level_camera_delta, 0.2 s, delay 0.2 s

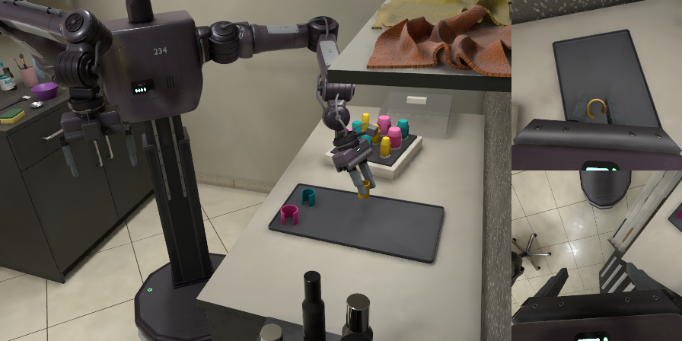R -363 452 874, 0 100 0, 97 0 24, 110. L 239 692 1082, 35 88 -33, -69 -1 -73, 32. Base. Camera 780, -4 49 87, 100 9 0

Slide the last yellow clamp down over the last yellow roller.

R500500500500500500500 L508432538500507500497
